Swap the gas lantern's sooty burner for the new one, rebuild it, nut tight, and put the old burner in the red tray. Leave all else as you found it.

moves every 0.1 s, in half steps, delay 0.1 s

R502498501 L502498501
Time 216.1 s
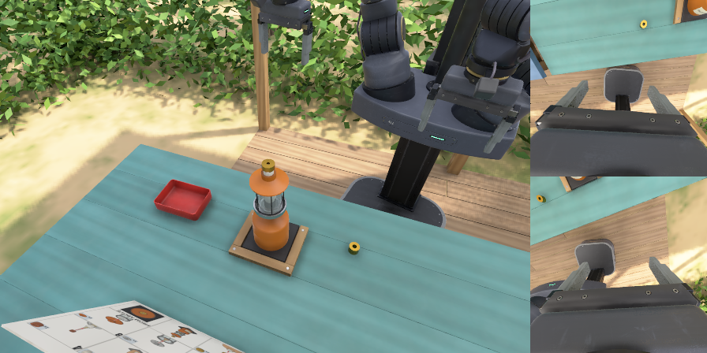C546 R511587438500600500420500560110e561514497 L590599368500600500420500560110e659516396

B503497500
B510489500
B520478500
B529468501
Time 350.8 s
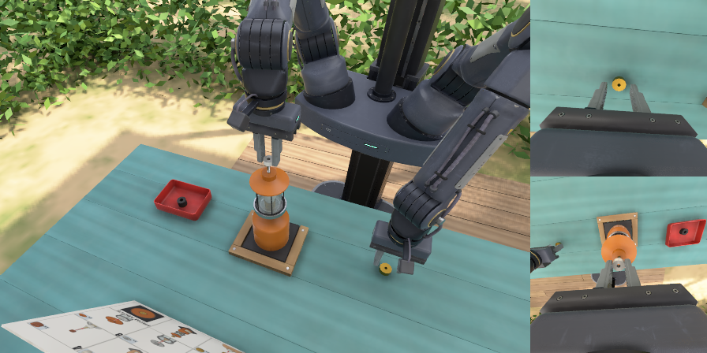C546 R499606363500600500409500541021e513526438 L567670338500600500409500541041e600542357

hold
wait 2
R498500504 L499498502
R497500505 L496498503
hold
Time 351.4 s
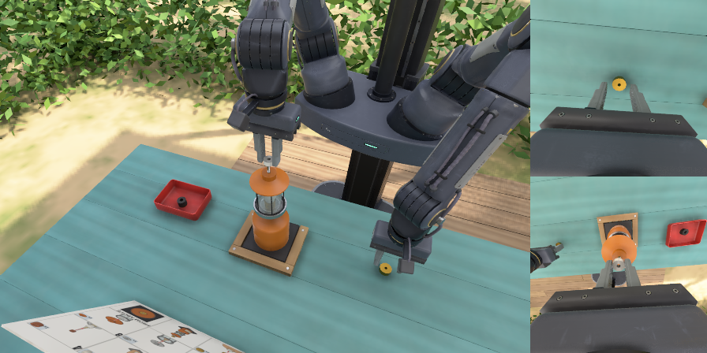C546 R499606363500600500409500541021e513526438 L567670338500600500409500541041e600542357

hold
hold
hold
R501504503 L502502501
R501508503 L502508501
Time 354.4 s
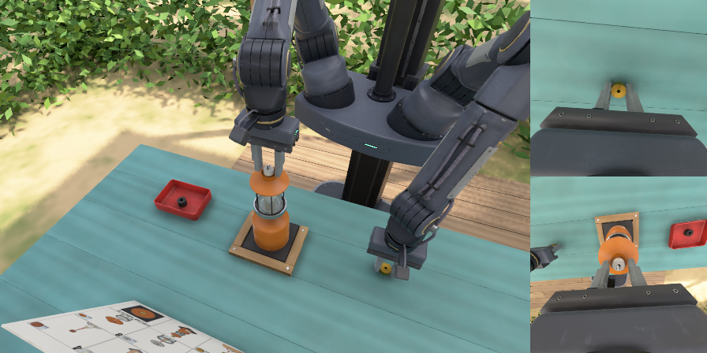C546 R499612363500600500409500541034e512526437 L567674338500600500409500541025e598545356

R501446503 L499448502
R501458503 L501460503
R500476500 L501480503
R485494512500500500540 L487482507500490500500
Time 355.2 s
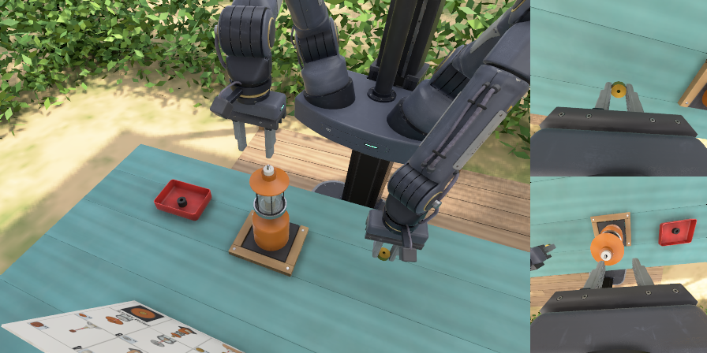C546 R488602370500600500409500541064e508524445 L559656341500600500401500517025e597533367

R392502573500500500539 L417402534500428500500e480464552
R393504571 L418404532500428500500e477470553
R395510572 L418404532500428500500
R392516573 L415402533499426502500
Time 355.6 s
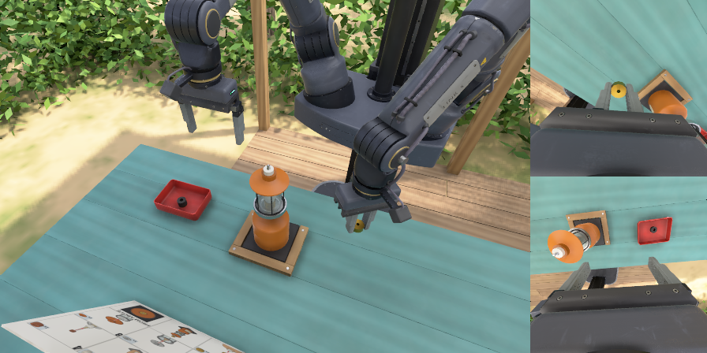C546 R465603385500600500409500541110e500524453 L542636347501600500406501466025e593526379

R397522568 L416408535499428502500
R411528560 L416412535500428500500
R434530545 L412414535500428500500
R461522527 L407424535500430500500
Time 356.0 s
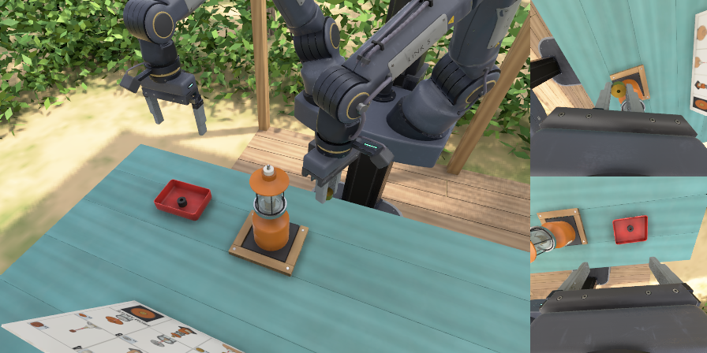C546 R445608398501600500409501541110e493527456 L523616354500600500436500423025e584524389

R485510512 L401434539499428502500
L406454537499436502500
L424480530499450502500
L454500519500468500500
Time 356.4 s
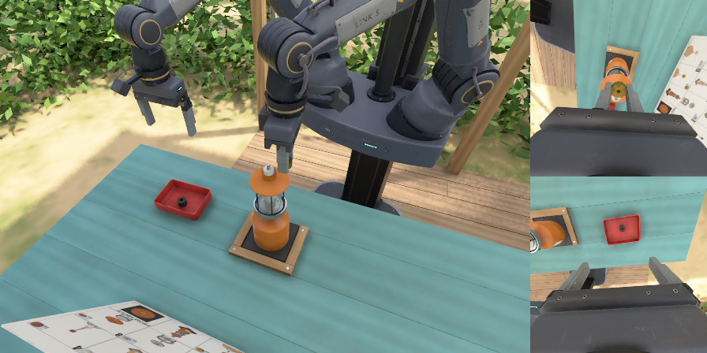C546 R441611401500600500409500541110e491528456 L503605362500600500478500402025e571529396

L482504509
hold
L504498500501500503500
hold
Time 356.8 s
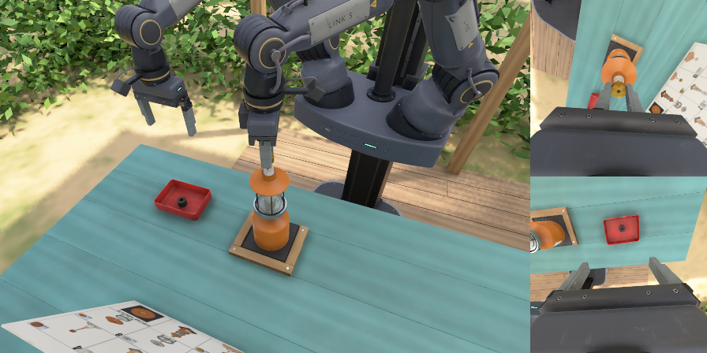C546 R441611400500600500409500541110e492528456 L499605364500600500489500401025e569530396

hold
hold
hold
R505496498 L505500498
hold
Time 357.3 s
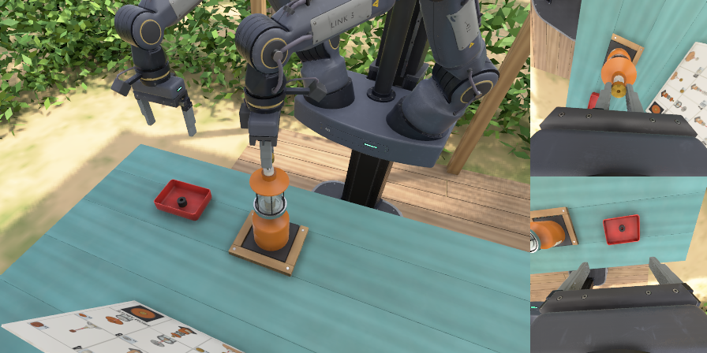C546 R441611400500600500409500541110e492528456 L499605363500600500489500401025e569530396

R505498498
hold
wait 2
L504502502
L504506502
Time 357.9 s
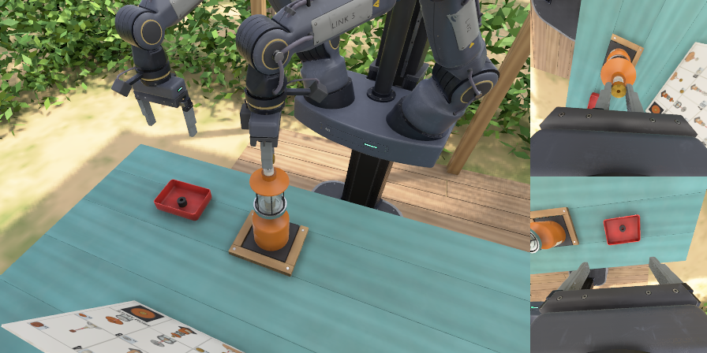C546 R441611400500600500409500541110e492528456 L499605363500600500489500401025e569530396

L504510502
L504510500
L504512500
L503510499
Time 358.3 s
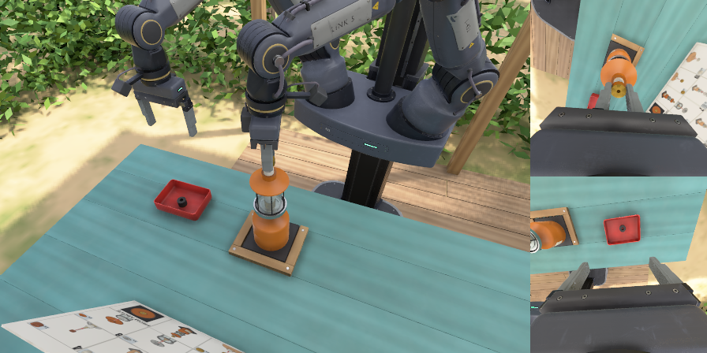C546 R441611400500600500409500541110e492528456 L499608363500600500489500401025e569531396

L502506501
hold
L504498502
hold
L504498502498502499500
L504498502498538499500
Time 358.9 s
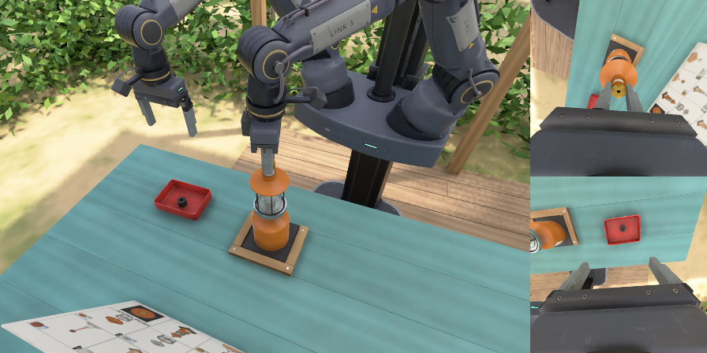C546 R441611400500600500409500541110e492528456 L499609363500600500489500401025e568531396

L504498502500582500500
L504498502500612500500
L504500502500618500500
L504500502500618500500
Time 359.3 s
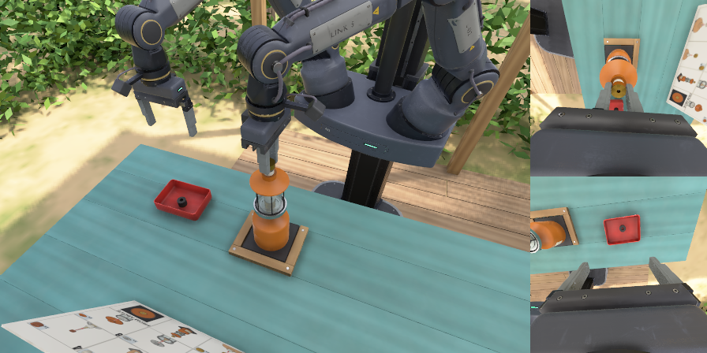C546 R441611400500600500409500541110e492528456 L499609363500600500435500424025e570531392

L504500502500616500500
L504500502500618500500
L504500502500618500500
L504500502500618500500
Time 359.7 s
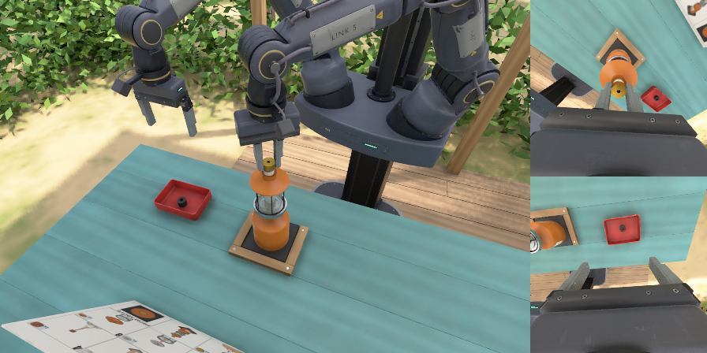C546 R441611400500600500409500541110e492528456 L499609363500600500400500499025e572532386

L504500502500616500500e509514466
L504500502500618500500
L504500500500616500500
L504500500500618500500
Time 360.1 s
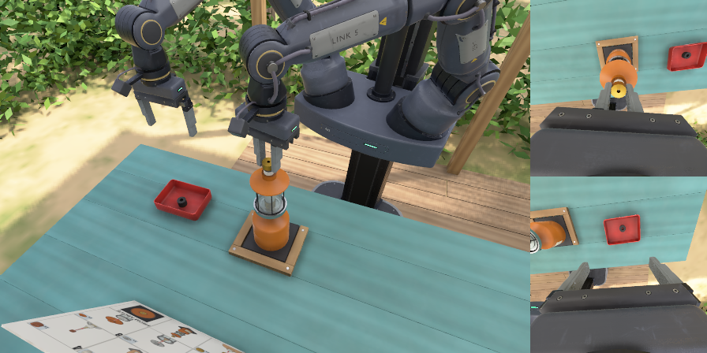C546 R441611400500600500409500541110e492528456 L499609363500600500432500574025e575535381

L504500500500616500500
L504500502500620500500
L504500500500618500500
L504500500500616500500
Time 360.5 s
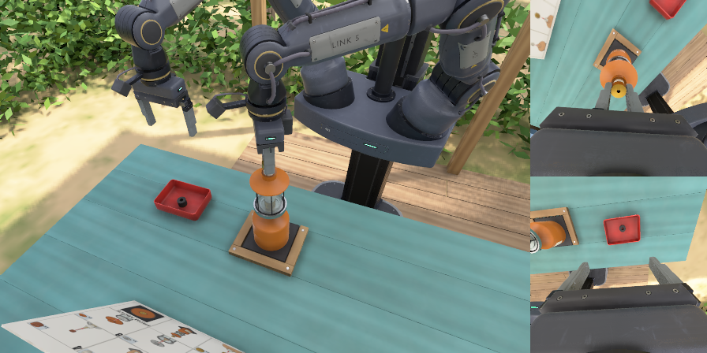C546 R441611400500600500409500541110e492528456 L499609363500600500510500599025e576537376

L504500500500618500500
L504500500500616500500
L504500500500618500500
L504500500500618500500
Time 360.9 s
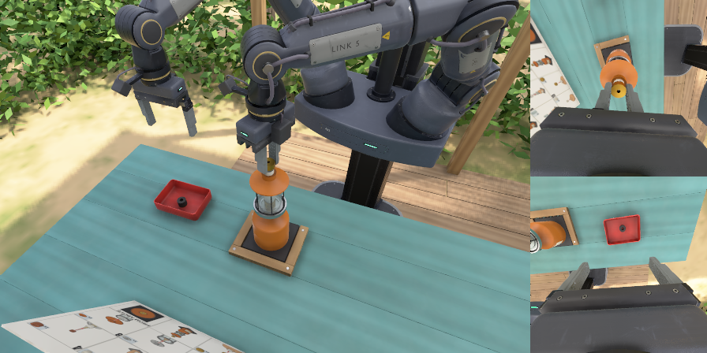C546 R441611400500600500409500541110e492528456 L499609363500600500581500559025e577540372

L504500500500620500500
L504500500500616500500
L504500500500616500500e501522476
L504500500500616500500
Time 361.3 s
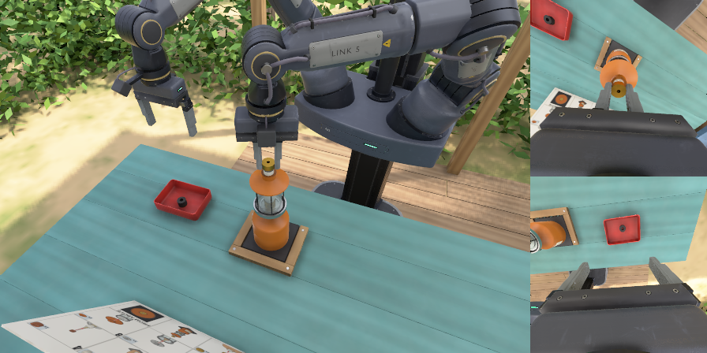C546 R441611400500600500409500541110e492527456 L499609363500600500598500478025e577543368

L504500500500616500500
R504498502 L504500500500582500500
L504500500500534500500
hold
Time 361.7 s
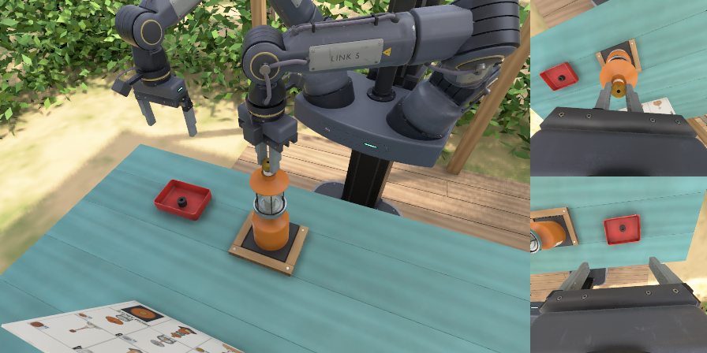C546 R442611400500600500409500541110e492527456 L499609363500600500563500422025e578546365

hold
L504500500500498500512
hold
hold
hold
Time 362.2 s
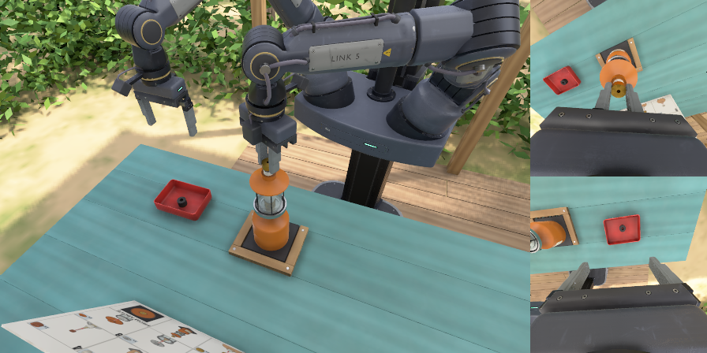C546 R442611400500600500409500541110e492527456 L499609363500600500562500422033e578546365

hold
L502498501
L502498501500496500500
L502498501500462500500
L502498501500418500500
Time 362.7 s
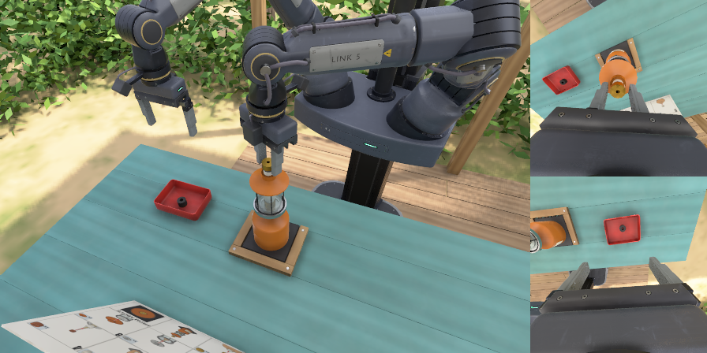C546 R442611400500600500409500541110e492527456 L499610363500600500565500424037e578545366

L502498501500388500500
L502498501500384500500e495490513
L502498501500380500500
L504498502500382500500
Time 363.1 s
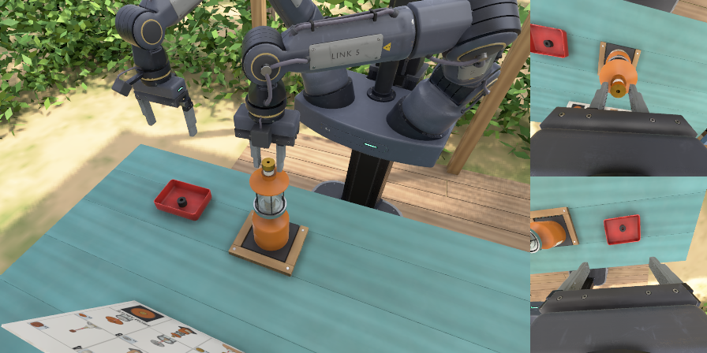C546 R442611400500600500409500541110e492527456 L499610363500600500600500490037e577542369

L504498502500382500500
L503500499500384500500
L503498499500384500500
L502498501500382500500
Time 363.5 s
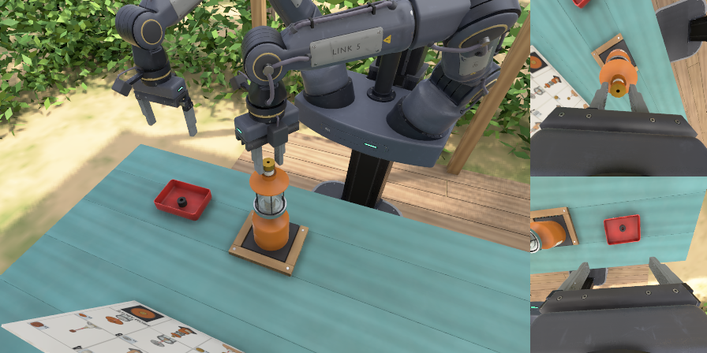C546 R442611400500600500409500541110e492527456 L499610363500600500573500569037e576539373

L504498502500384500500
L504498502500382500500
L502498501500382500500
L502498501500382500500e491494518
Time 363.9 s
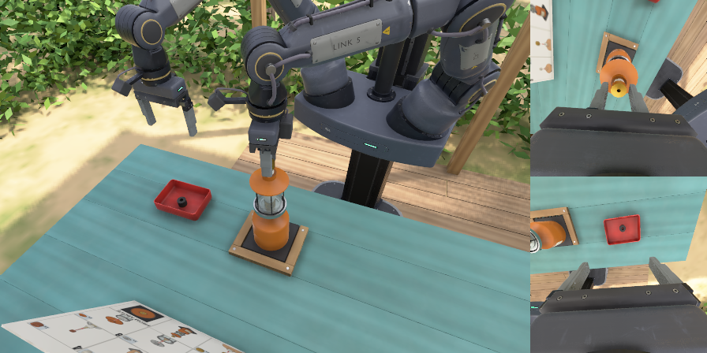C546 R442611400500600500409500541110e492527456 L499609363500600500497500600037e575536378

L503498499500382500500
L503498499500384500500
L502498501500384500500
L504498502500384500500
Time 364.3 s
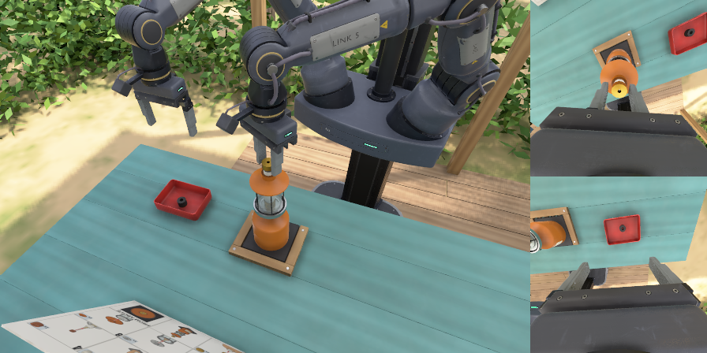C546 R442611400500600500409500541110e492527456 L499609363500600500423500564037e574534383

L504498502500382500500
L504500502500384500500
L503500499500384500500
L503500499500380500500
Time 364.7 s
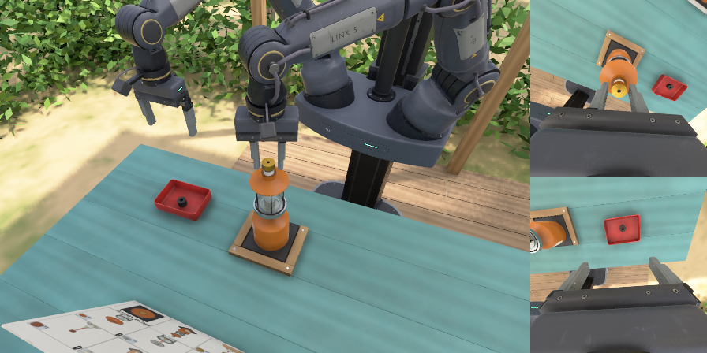C546 R442611400500600500409500541110e492527456 L499610363500600500401500485037e571532388

L502498501499384502500
L504498502499384502500
L504498502500384500500e490498520
L502498501500388500463
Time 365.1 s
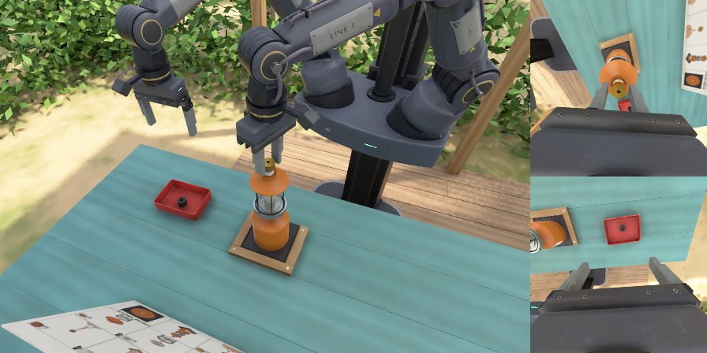C546 R442611400500600500409500541110e492527456 L499609363500600500446500416037e569531394

L503498499500422500500
L504500500500464500500
hold
hold
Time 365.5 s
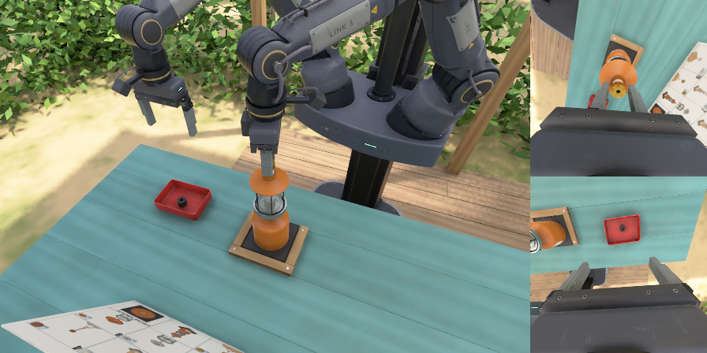C546 R442611400500600500409500541110e492527456 L499609363500600500489500401025e568531396

hold
L503498499500504500500
L503498499500538500500
L503498499500584500500
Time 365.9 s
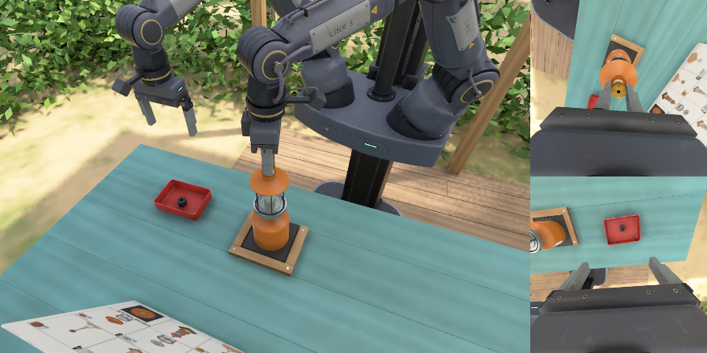C546 R442611400500600500409500541110e492527456 L499609363500600500486500401025e569531395

L502500501500610500500
L502500501500618500500
L504500502500616500500
L504500502500618500500
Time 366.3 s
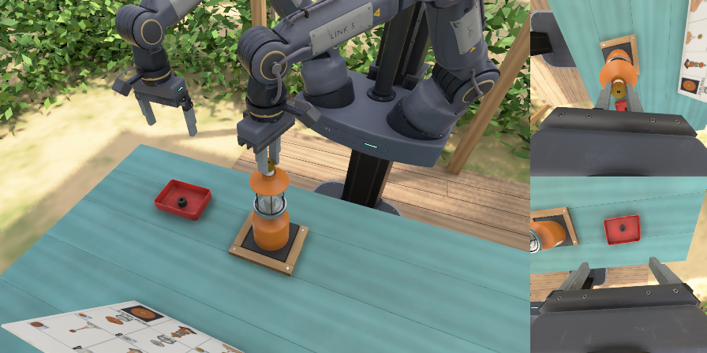C546 R442611400500600500409500541110e492527456 L499609363500600500420500439025e571532390

L504500502500616500500
L504500502500618500500
L504500502500616500500
L504500502500616500500
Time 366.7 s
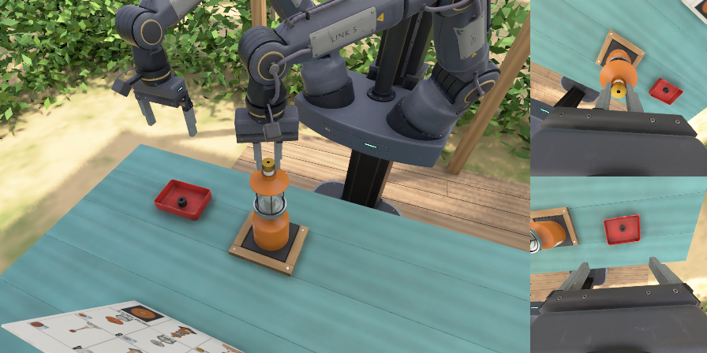C546 R441611400500600500409500541110e492527456 L499610363500600500402500518025e573533385

L504500502500620500500
L505500503500616500500
L506500501500618500500
L506500501500616500500e507518470
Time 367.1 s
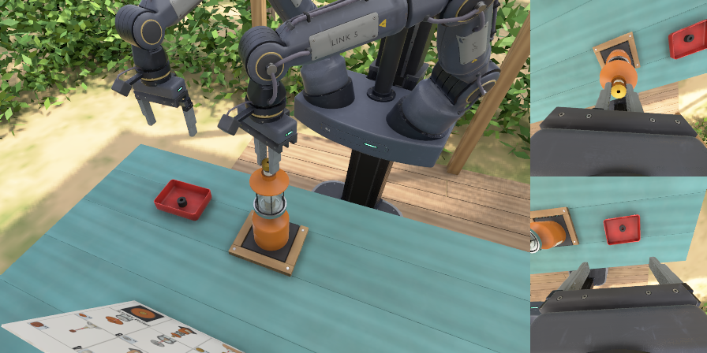C546 R441611400500600500409500541110e492527456 L499610363500600500449500586025e575535380

L504500500500618500500
L504500500500618500500
L504500500500616500500
L504500500498618499500
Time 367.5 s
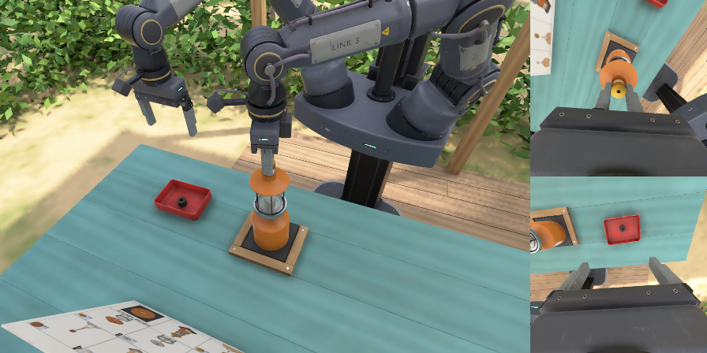C546 R442611400500600500409500541110e492527456 L499610363500600500530500595025e576538375

L504500500498618499500
L504500500500618500500
L505500498500616500500
L505500498500616500500
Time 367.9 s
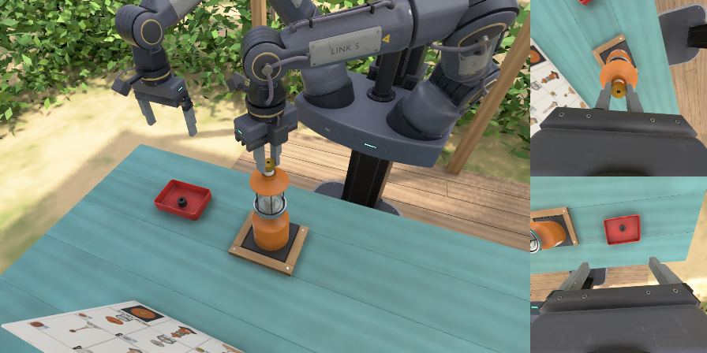C546 R442611400500600500409500541110e492528456 L499610364500600500592500540025e577541371

L505500498500618500500
L503500499500618500500e501524476
L504500497500618500500
L504500497500614500500
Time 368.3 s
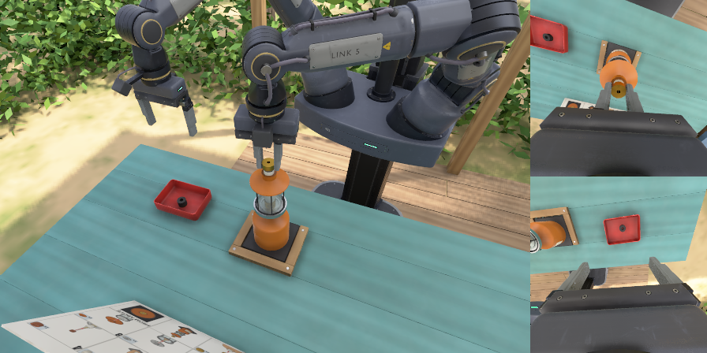C546 R442610400500600500409500541110e492527456 L499610364500600500591500458025e578545366

L503500499500580500500
L503500499500534500500
L503500499500508500500
hold
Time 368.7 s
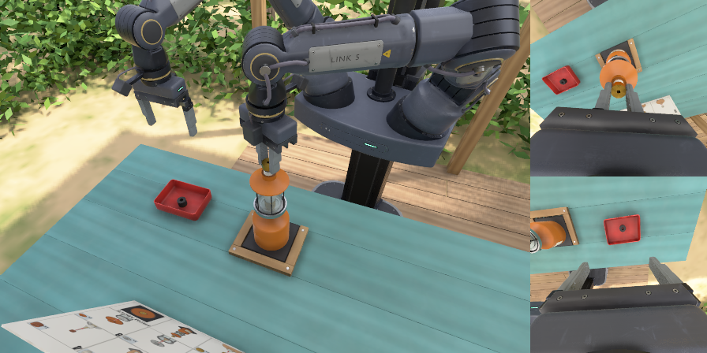C546 R442611400500600500409500541110e492527456 L499610364500600500562500422025e578546365

L503500499500498500512
hold
hold
hold
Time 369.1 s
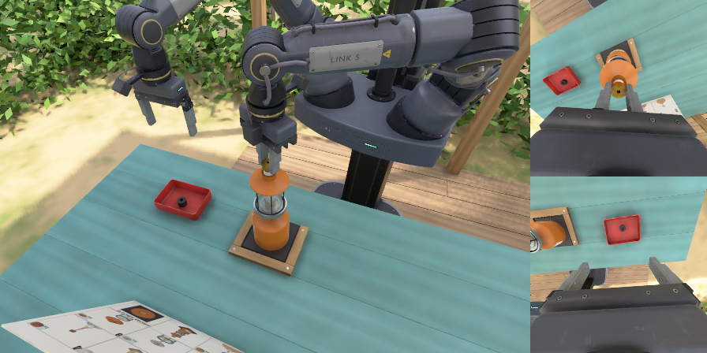C546 R442611400500600500409500541110e492527456 L499610363500600500562500422032e578546365

L502498501500496500500
L501498503500462500500
L504498502500418500500
L504498502499390502500
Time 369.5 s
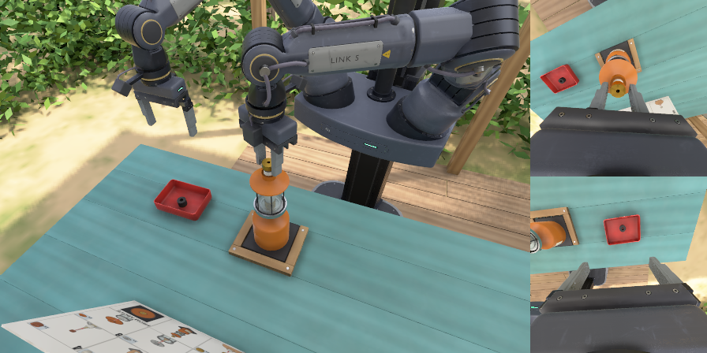C546 R442611400500600500409500541110e492527456 L499610363500600500575500434037e577545366

L504498502499384502500
L502498501500382500500
L502498501500382500500e493492514
L502498501500382500500
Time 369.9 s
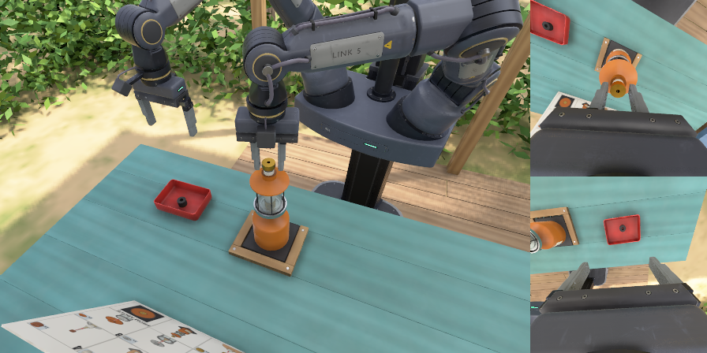C546 R442611400500600500409500541110e492527456 L499610363500600500599500511037e577541370

L504500500500382500500
L502498501500384500500
L502498501500380500500
L502498501500384500500
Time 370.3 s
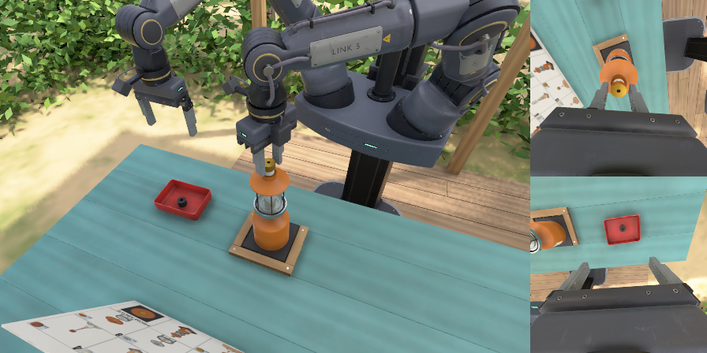C546 R442611400500600500409500541110e492527456 L499610363500600500557500582037e576538374

L504498502500382500500
L504498502500382500500
L504498502499382502500
L503500499499382502500
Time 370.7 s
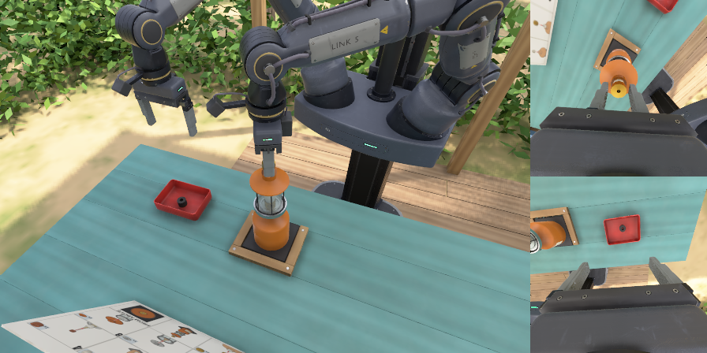C546 R442611400500600500409500541110e492528456 L499610363500600500476500597037e575535379

L503498499500384500500
L502498501502380501500
L504498502502382501500
L504498502500384500500e492494516
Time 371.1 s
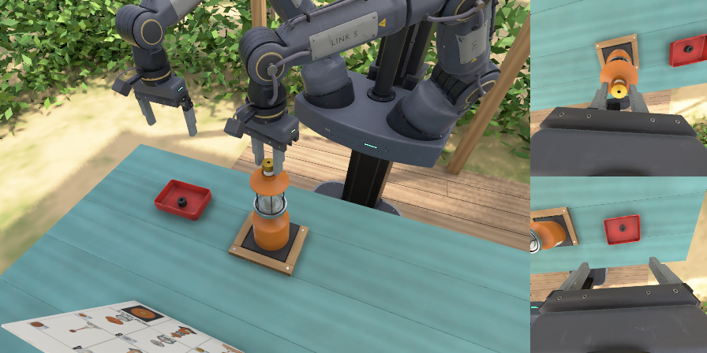C546 R442611400500600500409500541110e492528456 L499610363500600500411500546037e573533384

L502498501500384500500
L503500499500382500500
L503500499500382500500
L504498502500384500500
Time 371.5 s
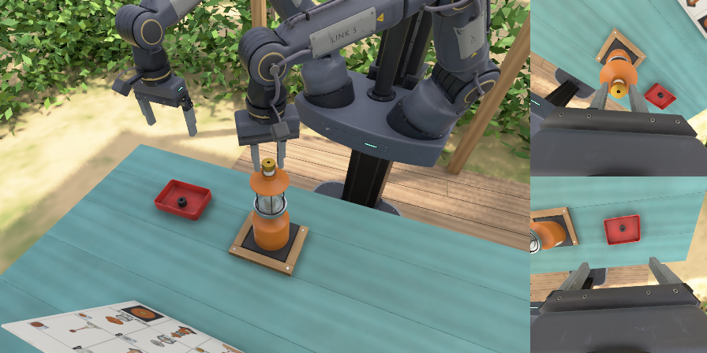C546 R442611400500600500409500541110e492527456 L499610363500600500407500464037e571532389

L504498502500382500500
L504498502500382500500
L502498501500388500463
L502498501500420500500
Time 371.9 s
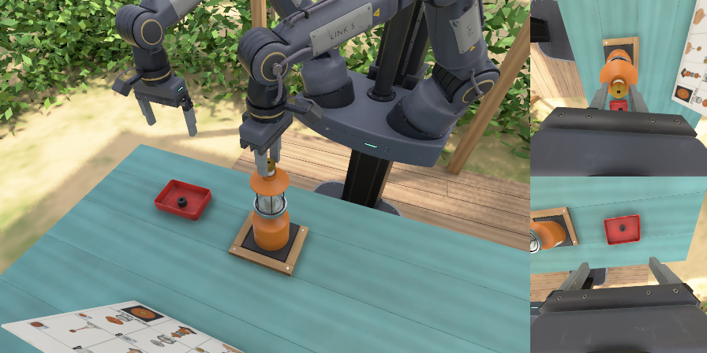C546 R442611400500600500409500541110e492527456 L499610363500600501465501406037e569531395

L503500499498466499500
hold
L503500499499500502500
hold
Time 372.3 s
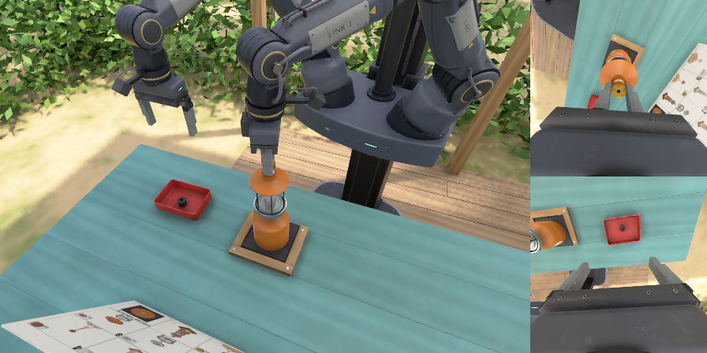C546 R442611400500600500409500541110e492527456 L499610364500600500489500401025e568531396

L503500499500504500500
L503500499500538500500
L504500500500582500500
L504500500500612500500
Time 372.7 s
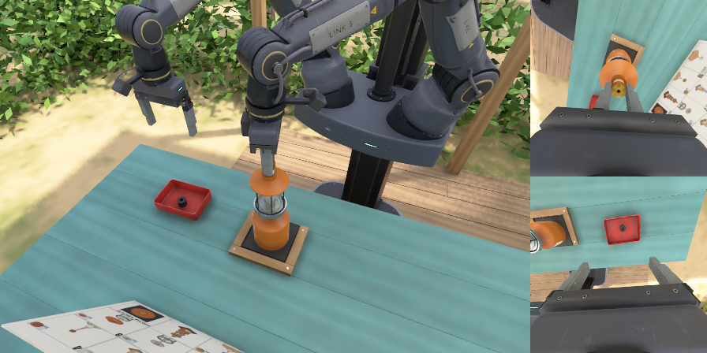C546 R442611400500600500409500541110e492527456 L499610364500600500472500404025e569531394

L503500499500618500500
L503500499500618500500
L503500499500620500500
L503500499500620500500
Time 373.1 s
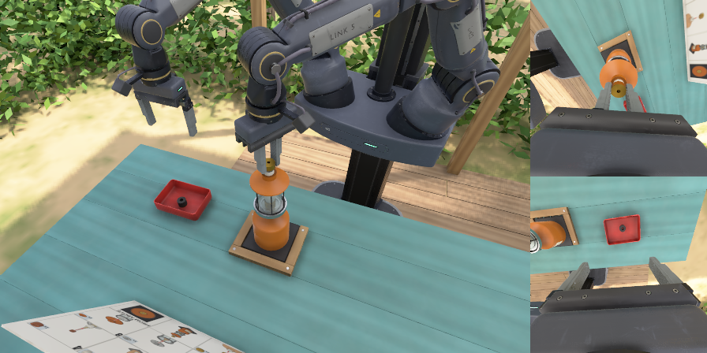C546 R442611400500600500409500541110e492527456 L499610364500600500410500457025e571532389

L503500499500616500500
L503500499500618500500e510512467
L503500499500616500500
L503500499500618500500
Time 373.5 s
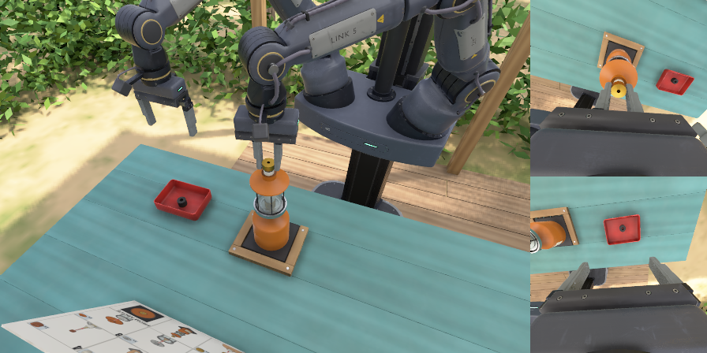C546 R442611400500600500409500541110e492527456 L499610364500600500408500538025e573534383

L503500499500620500500
L503500499500616500500
L503500499500618500500
L503500499500618500500
